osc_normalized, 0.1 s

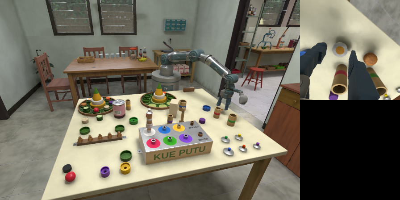R 657 451 59, 5 3 -100, 85 52 6, 62. Base. Camera 1794 -158 694, -89 -1 -45, -2 100 1

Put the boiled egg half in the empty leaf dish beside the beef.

[0.003, 0.002, 0.001, 0.000, 0.000, 0.000, -0.38, 0.000, 0.000, 0.000]
